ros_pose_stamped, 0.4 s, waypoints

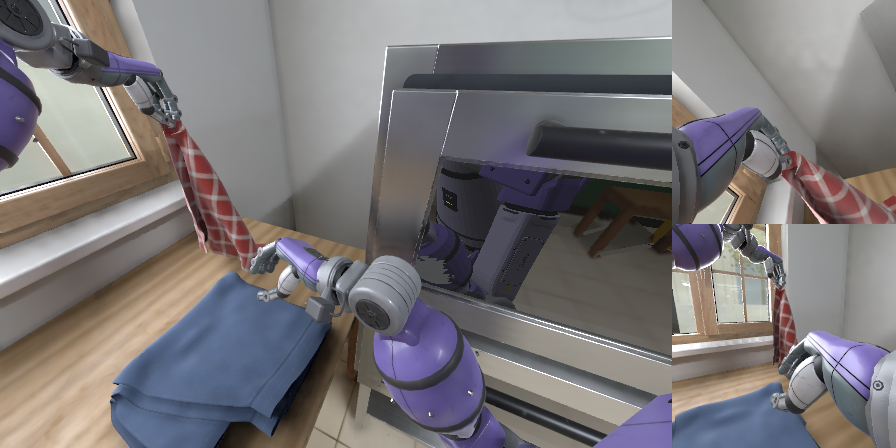R 475 0 980, 29 67 -68, 91 3 42, 31, tips 15 24 124, 21 69 125, 4 70 125, -12 71 121. L 750 111 1193, 38 -15 -91, -82 41 -41, 0, tips 16 -44 121, 19 -58 125, 3 -59 124, -12 -53 122. Base. Head -20 34. Camera 185 -30 1278, 77 -28 -56, -34 -94 0
right_pose: {position: {x: 0.4751, y: -0.0004, z: 0.9803}, orientation: {x: -0.580, y: -0.709, z: -0.387, w: 0.109}}
right_gripper: {position: 0.0305}
right_thumb: {thumb_x: 0.0150, thumb_y: 0.0240, thumb_z: 0.1242}
right_index: {index_x: 0.0209, index_y: 0.0693, index_z: 0.1250}
right_middle: {middle_x: 0.0040, middle_y: 0.0698, middle_z: 0.1250}
right_ring: {ring_x: -0.0122, ring_y: 0.0706, ring_z: 0.1214}
left_pose: {position: {x: 0.7498, y: 0.1111, z: 1.1934}, orientation: {x: -0.516, y: 0.830, z: -0.170, w: 0.124}}
left_gripper: {position: 0.0000}
left_thumb: {thumb_x: 0.0159, thumb_y: -0.0445, thumb_z: 0.1214}
left_index: {index_x: 0.0194, index_y: -0.0576, index_z: 0.1251}
left_middle: {middle_x: 0.0035, middle_y: -0.0586, middle_z: 0.1244}
left_ring: {ring_x: -0.0121, ring_y: -0.0535, ring_z: 0.1216}
base: {forward: 0.0000, left: 0.0000, turn_left: 0.000}
head: {pan: -0.352, tilt: 0.600}

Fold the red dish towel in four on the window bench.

right_pose: {position: {x: 0.4750, y: -0.0004, z: 0.9802}, orientation: {x: -0.580, y: -0.709, z: -0.387, w: 0.109}}
right_thumb: {thumb_x: 0.0151, thumb_y: 0.0240, thumb_z: 0.1241}
right_middle: {middle_x: 0.0039, middle_y: 0.0705, middle_z: 0.1251}
right_ring: {ring_x: -0.0122, ring_y: 0.0714, ring_z: 0.1214}
left_pose: {position: {x: 0.7419, y: 0.1404, z: 1.2452}, orientation: {x: -0.546, y: 0.798, z: -0.206, w: 0.149}}
left_thumb: {thumb_x: 0.0188, thumb_y: -0.0645, thumb_z: 0.1113}
left_index: {index_x: 0.0196, index_y: -0.0418, index_z: 0.1188}
left_middle: {middle_x: 0.0042, middle_y: -0.0526, middle_z: 0.1213}
left_ring: {ring_x: -0.0121, ring_y: -0.0538, ring_z: 0.1216}
head: {pan: -0.351, tilt: 0.602}
